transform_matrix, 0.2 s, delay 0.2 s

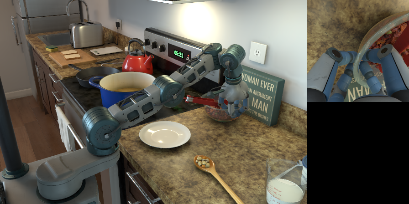R 757 -63 64, 27 10 -96, 80 53 28, 7, tips 0 -11 157, 17 0 156, 0 16 156, -10 0 157. Camera -44 -804 603, 45 79 -42, 87 -50 -1
matrix: -0.537 0.801 0.267 0.757 0.842 0.530 0.103 -0.063 -0.059 0.280 -0.958 0.064; gripper: 0.007; thumb: 0.000 -0.011 0.157; index: 0.017 0.000 0.156; middle: 0.000 0.016 0.156; ring: -0.010 0.000 0.157

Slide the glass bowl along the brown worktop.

matrix: -0.536 0.801 0.268 0.756 0.842 0.530 0.102 -0.064 -0.060 0.280 -0.958 0.067; gripper: 0.000; thumb: 0.000 0.000 0.152; index: 0.008 -0.002 0.152; middle: -0.007 0.004 0.150; ring: 0.006 -0.002 0.147
